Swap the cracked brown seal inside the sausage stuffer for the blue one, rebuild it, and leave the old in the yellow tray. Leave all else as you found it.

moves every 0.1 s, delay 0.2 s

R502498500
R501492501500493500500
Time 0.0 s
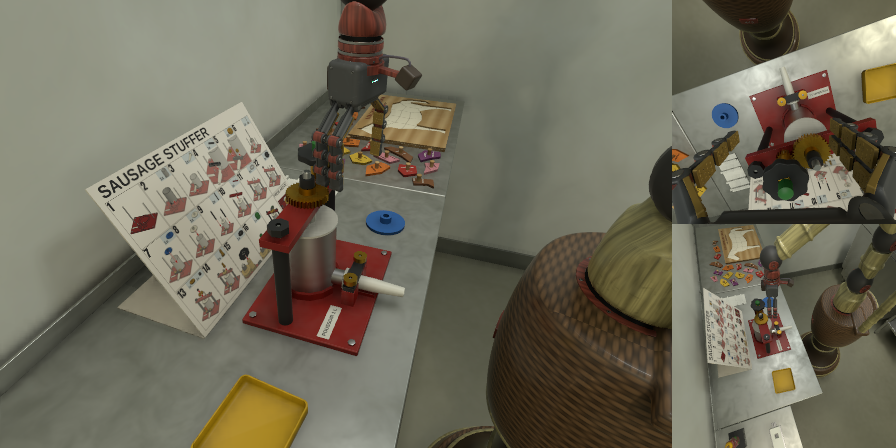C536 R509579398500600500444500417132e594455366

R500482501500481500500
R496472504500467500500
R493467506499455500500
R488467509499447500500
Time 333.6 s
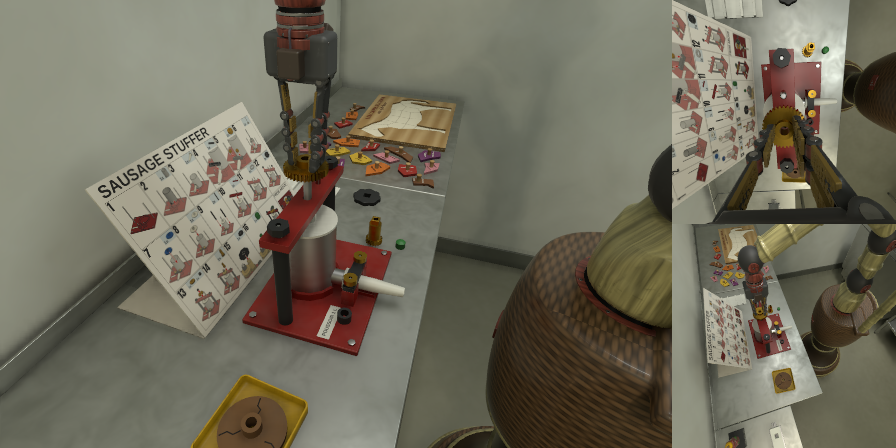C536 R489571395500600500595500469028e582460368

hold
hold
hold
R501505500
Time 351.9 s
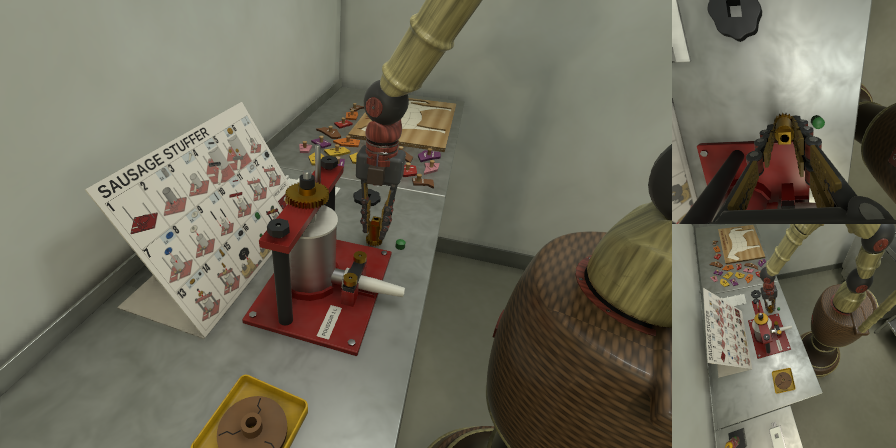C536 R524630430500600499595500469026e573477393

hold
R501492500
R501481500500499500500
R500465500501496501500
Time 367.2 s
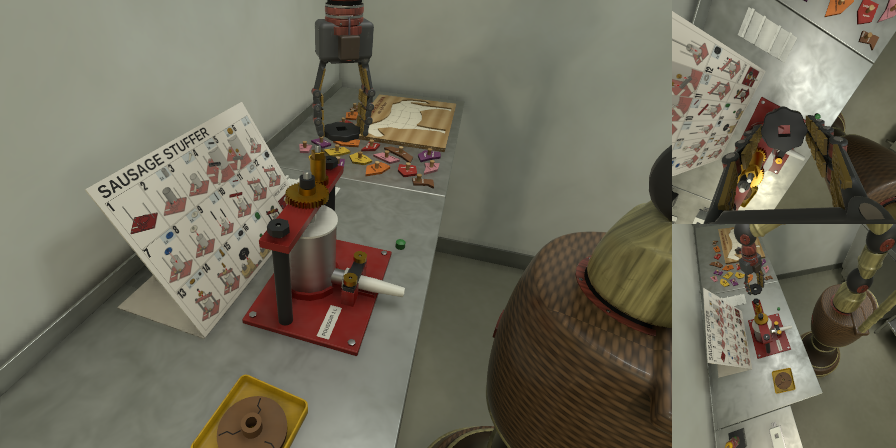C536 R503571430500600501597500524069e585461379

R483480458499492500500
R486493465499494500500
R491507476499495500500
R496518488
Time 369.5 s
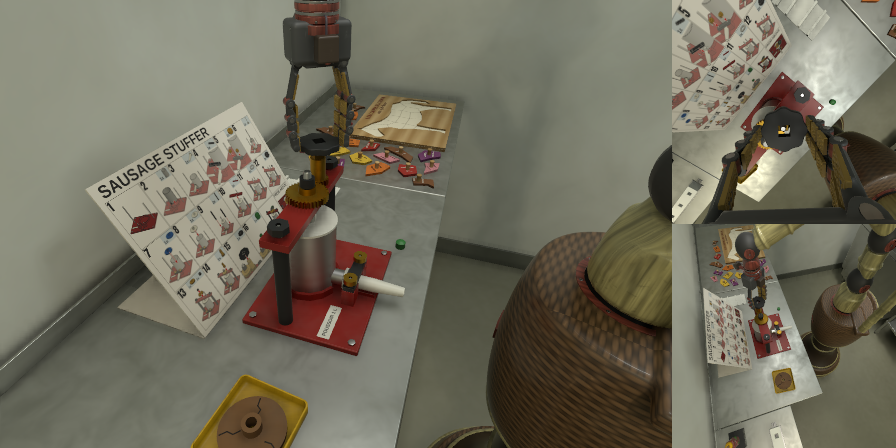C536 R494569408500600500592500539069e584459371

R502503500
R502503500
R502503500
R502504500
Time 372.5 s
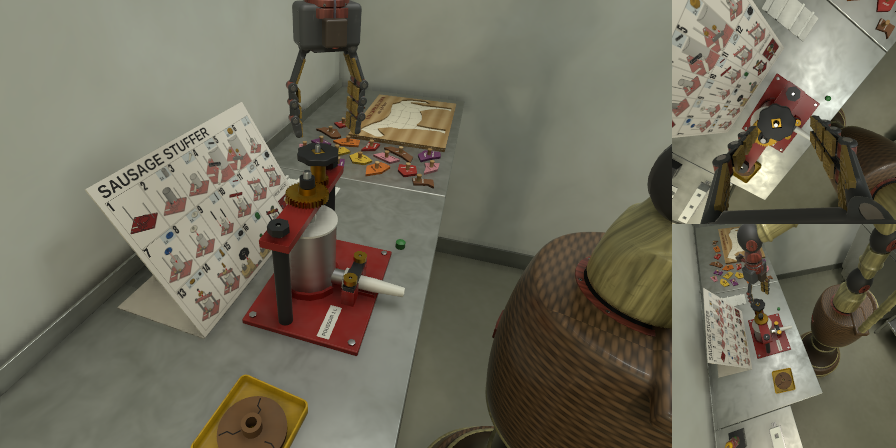C536 R501562411500600500596500527084e592456370

R546529518500520499500
R544533516500520499500
R542535516500519499500
R541539515500519499500
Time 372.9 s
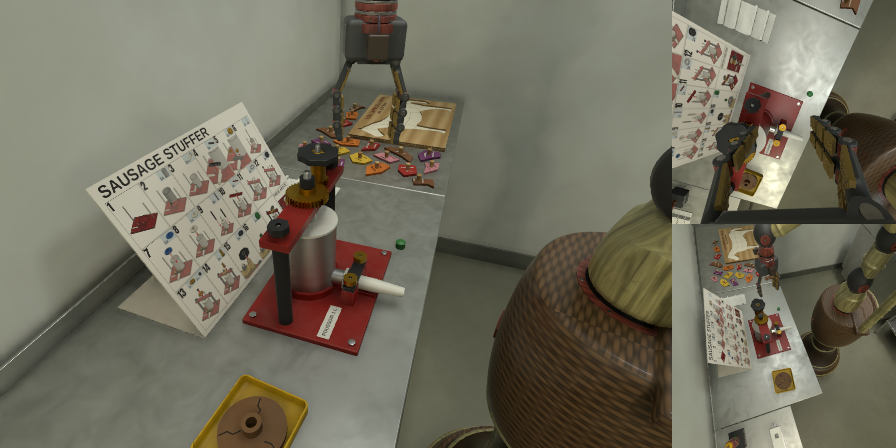C536 R517571417499600500600501504084e599456369

R535543513501517500500
R527549509501514500500
R519553506501509499500
R513556504501505499500
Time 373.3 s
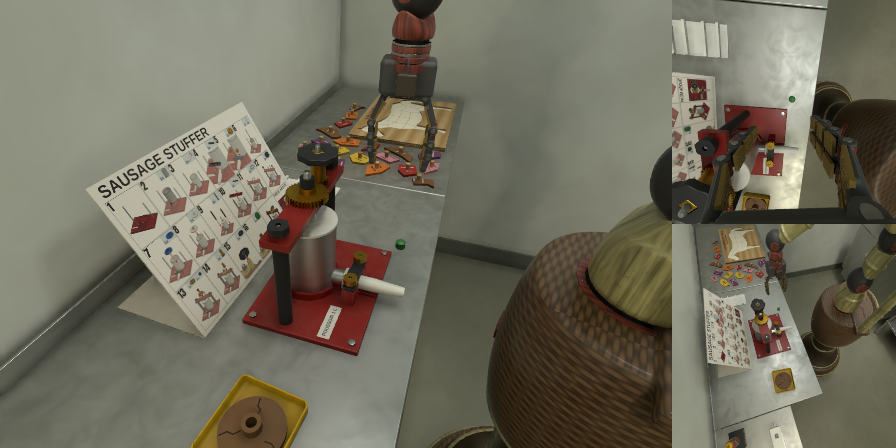C536 R533587423499600499597500478084e601457372

R508557503
R506557501
R504550500
R502539500
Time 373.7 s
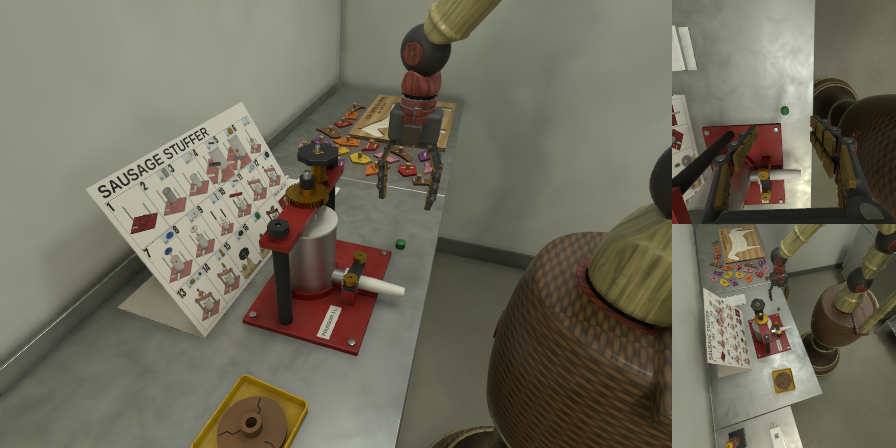C536 R539613426500600499595500469084e589466383

R501524500
R501511499
hold
hold
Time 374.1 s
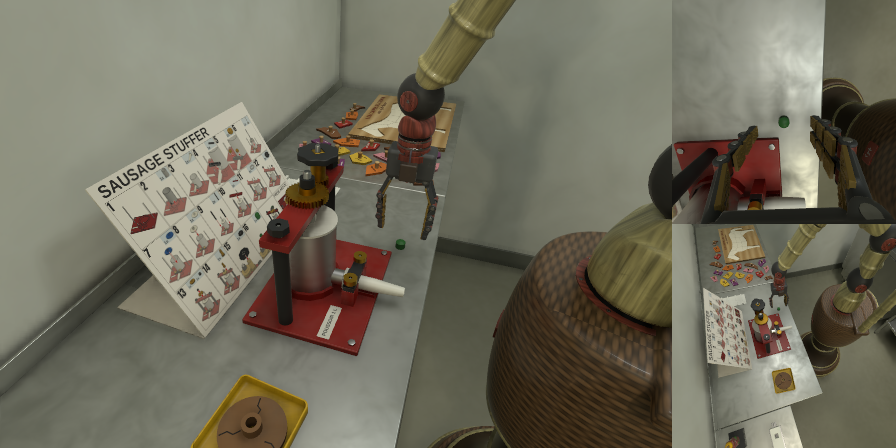C536 R539627426500600500595500469084e584471388

hold
hold
hold
hold
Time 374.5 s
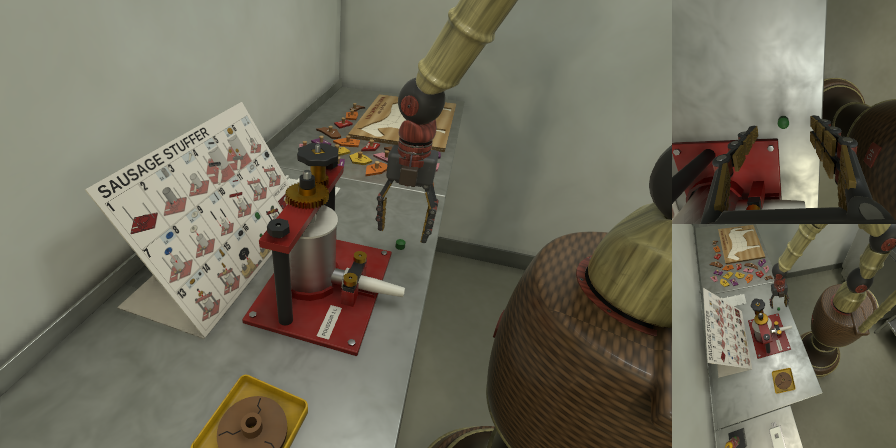C536 R539628426500600500595500469084e583471388

R500499500
hold
hold
R501498500
hold
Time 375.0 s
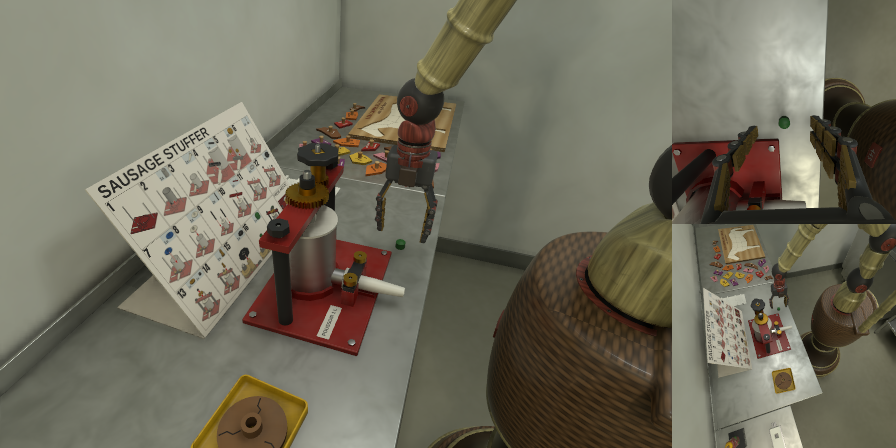C536 R539628426500600500595500469084e583471388

R501499500500500500460
R501507500500500500460
R501515500500500500460
R502520499
R501518500500500500460
R502511499500500501466
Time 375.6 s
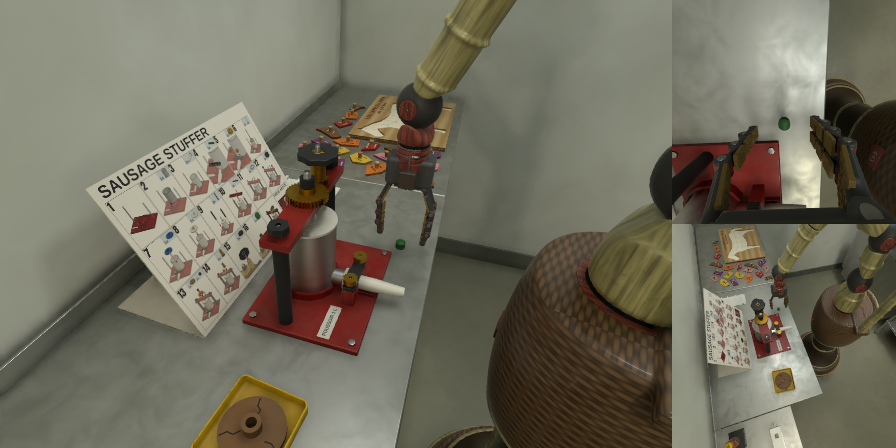C536 R539632426500600500595500469078e580474391

hold
hold
R501498500
hold
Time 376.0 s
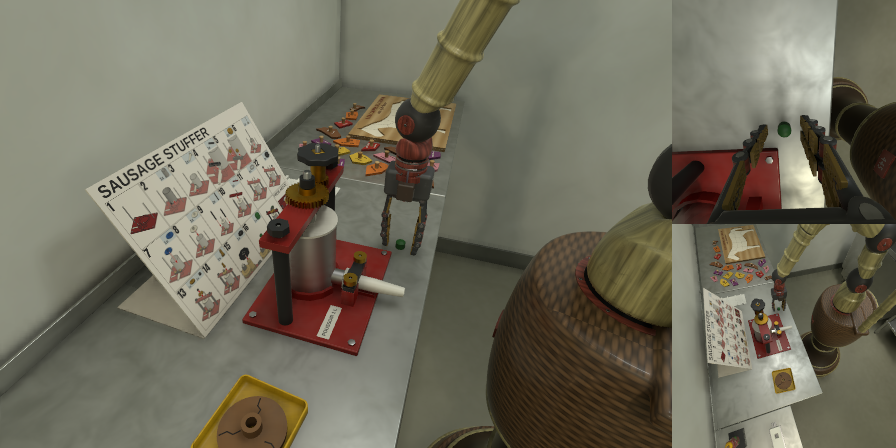C536 R539636426500600500595500469044e579476392

hold
hold
hold
hold
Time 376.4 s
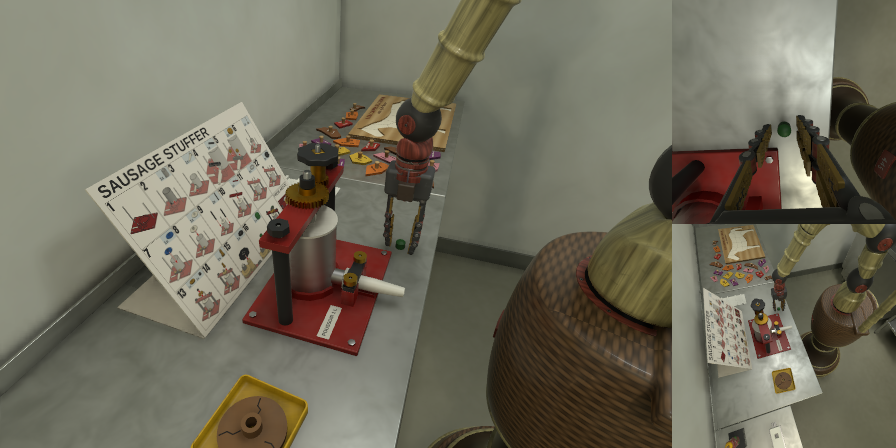C536 R539636426500600500595500469040e578476392

hold
R501499500500500500472
hold
hold
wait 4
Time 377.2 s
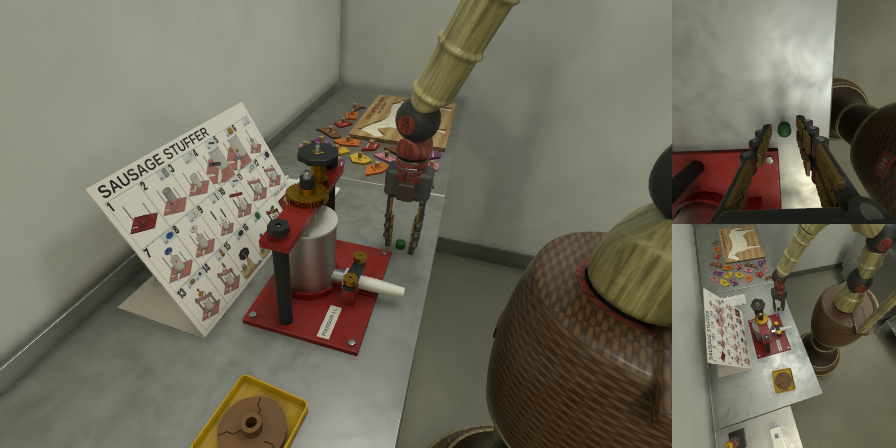C536 R539637426500600500595500469034e578476392

hold
hold
hold
hold
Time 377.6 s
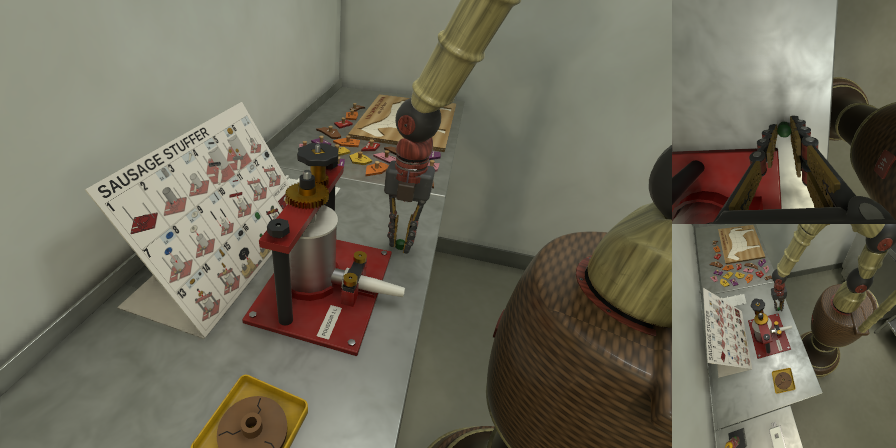C536 R539636426500600500595500469020e578476392

R501498500500500500490
R501492500
R501480500
R500465499
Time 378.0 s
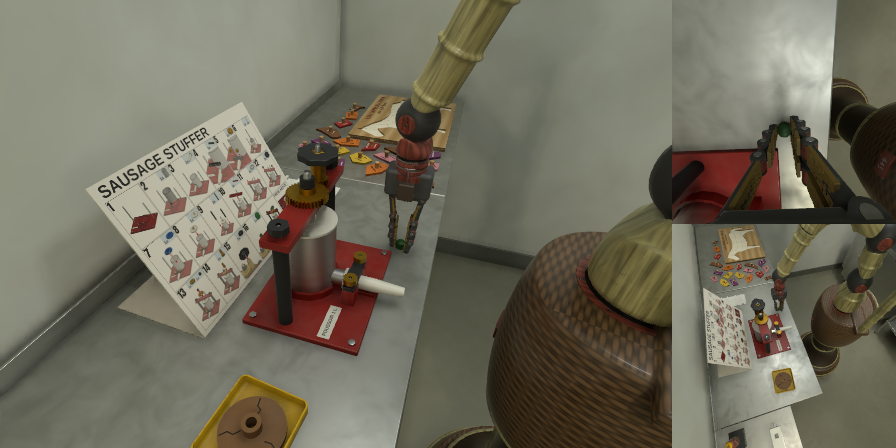C536 R539636426500600500595500469020e579476392

R498452499
R495444497
R491441497
R486441495499500499500
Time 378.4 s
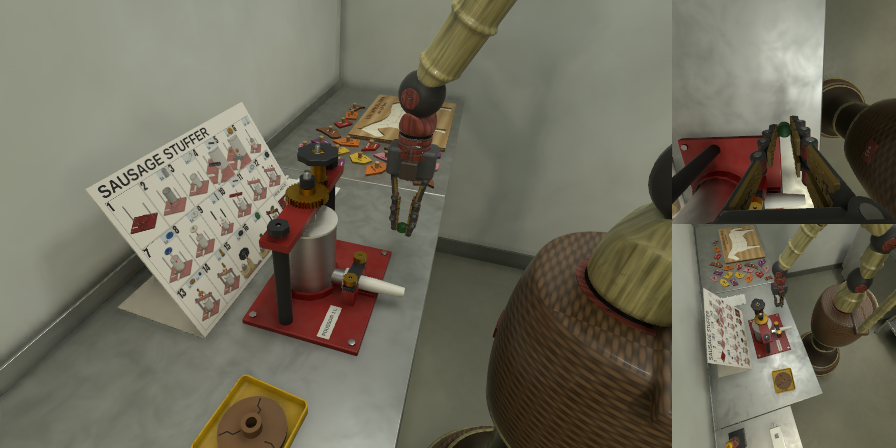C536 R538619425499600501595501469020e588467384

R482443494
R478444492
R474446490
R471448488
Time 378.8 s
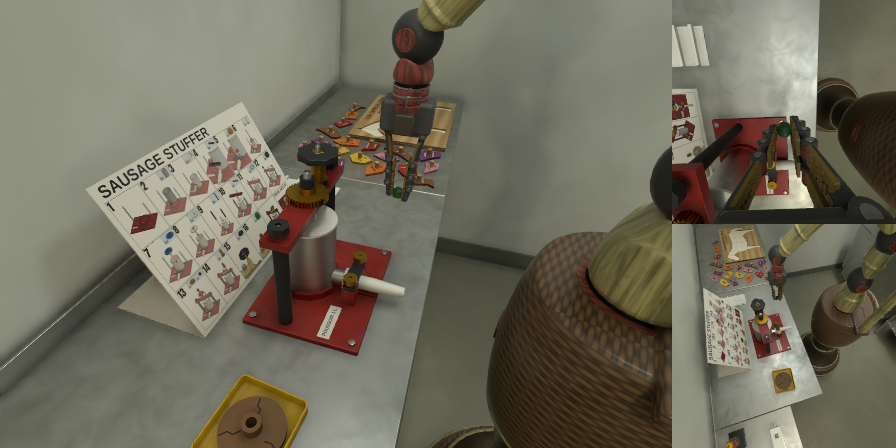C536 R531596423500600500595500469020e596459375

R467451487
R464453486
R461456485
R459458484
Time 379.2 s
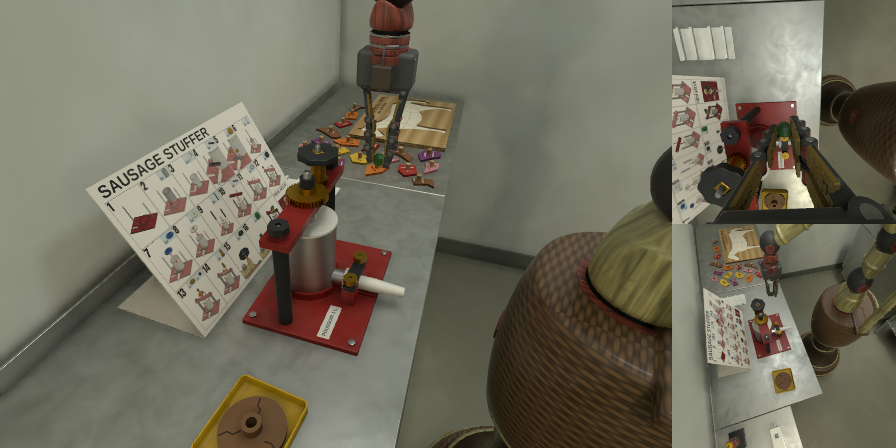C536 R518576417500600500595500469020e597456370

R458462483
R460470484
R465484486
R474500490
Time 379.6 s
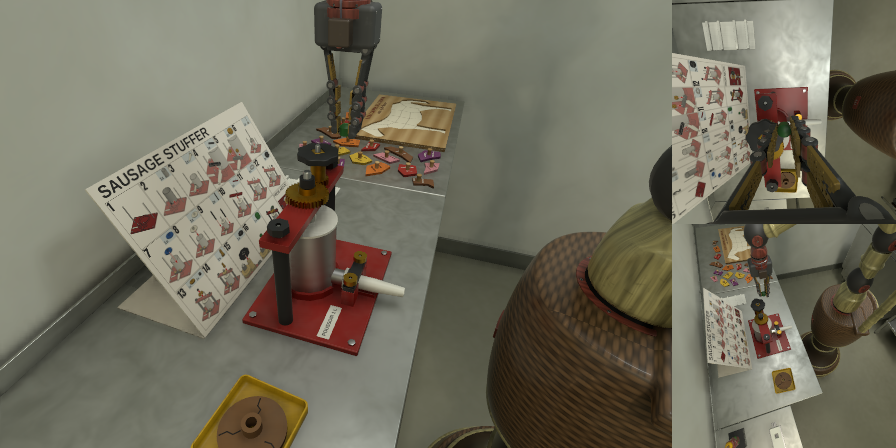C536 R501561411501600500595500469020e591456370

R486514495
R496518498
R501511500
hold
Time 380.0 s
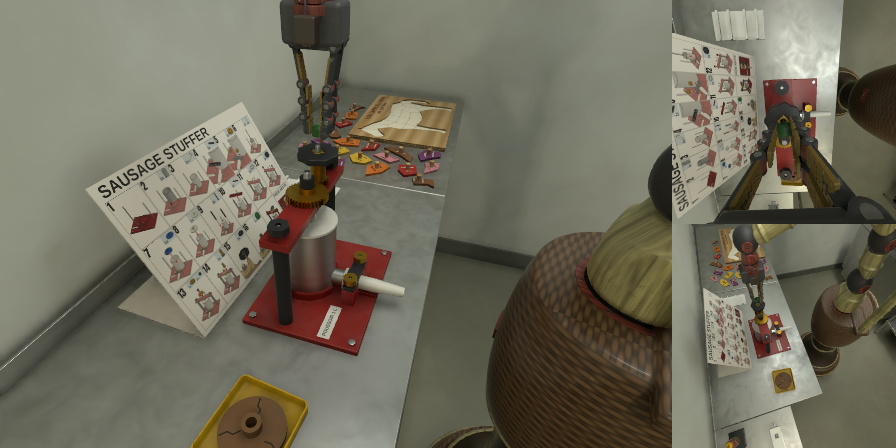C536 R493565408501600500595499469020e585459371

hold
hold
hold
hold
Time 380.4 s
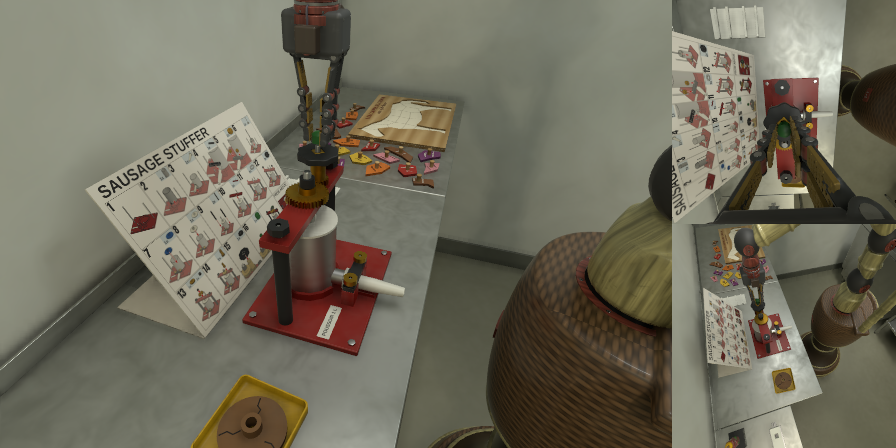C536 R494566408500600500595500469020e585459371

R502500500
R503501500
R503503500
R502503501
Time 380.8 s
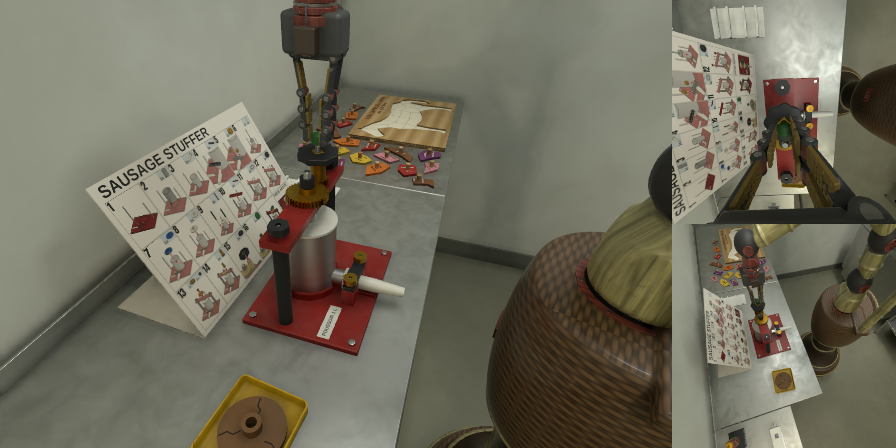C536 R494566408500600500595500469020e585459371

R502504501
R501504500
hold
hold
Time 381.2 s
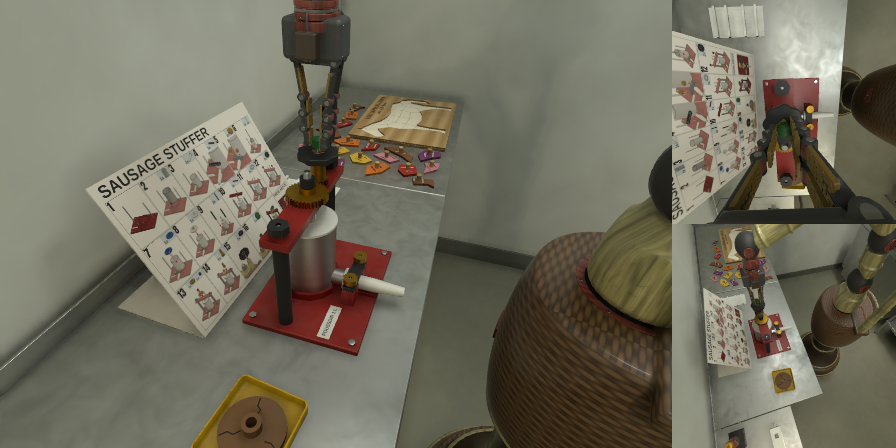C536 R494568408500600500595500469020e584459371

hold
R502501500
R502503500
R502504500
R502505500
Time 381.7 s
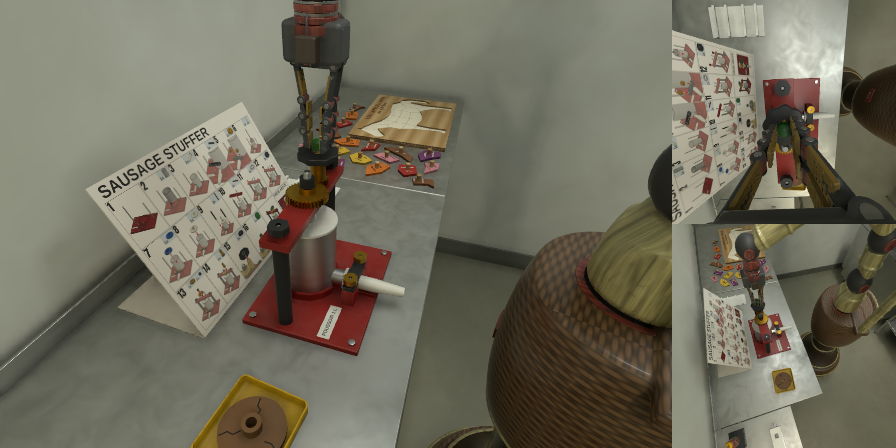C536 R494569408500600500595500469020e584459371

R502506500
R502508500
hold
hold
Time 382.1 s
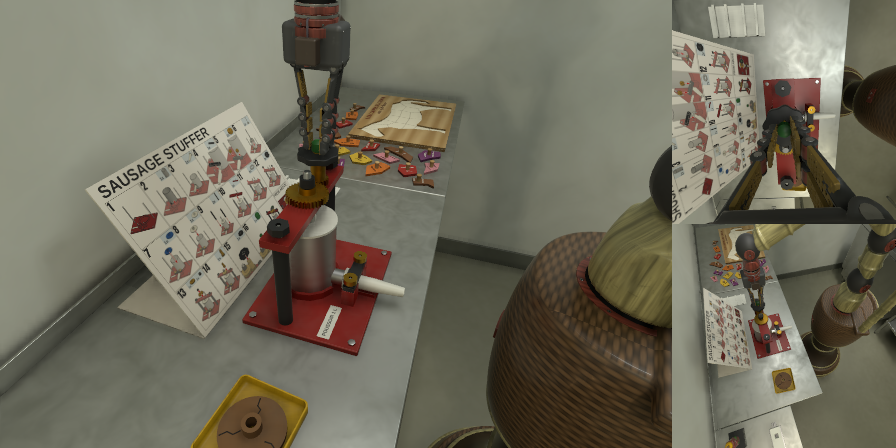C536 R493569408499600500595500469020e583459372

R502504499
R502501499
R503499499
R503497499
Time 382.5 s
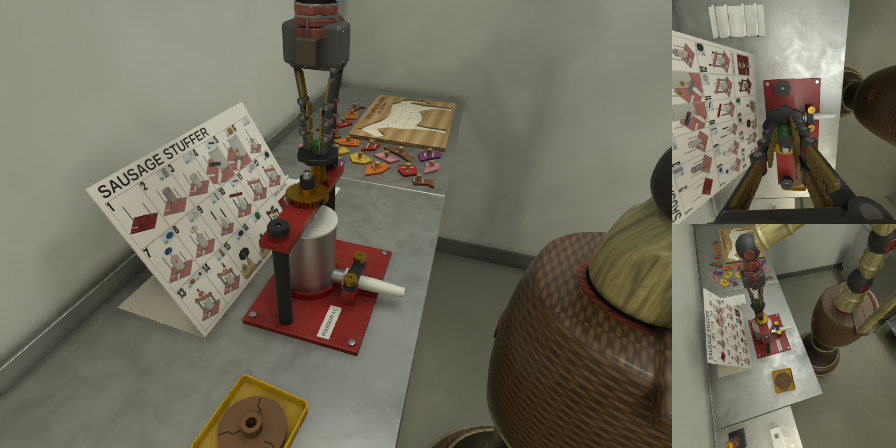C536 R493569408500600500595500469020e583460372

hold
hold
R502497499500500499530
hold
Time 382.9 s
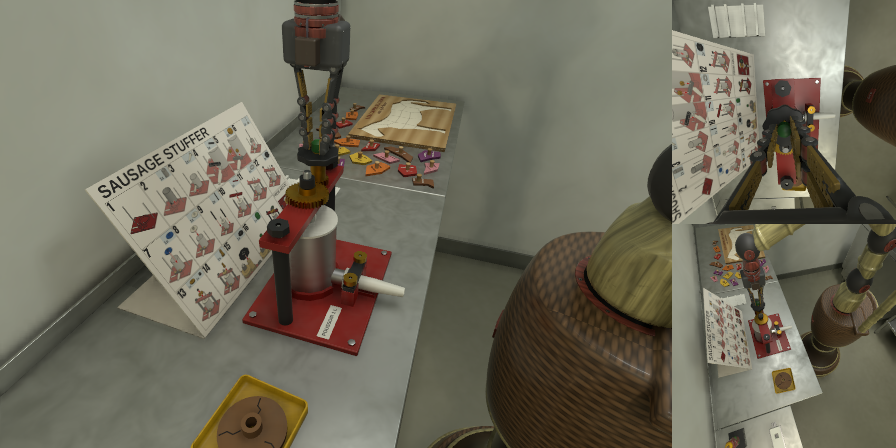C536 R493569408500600500595500469020e584459371

hold
hold
hold
R502498501
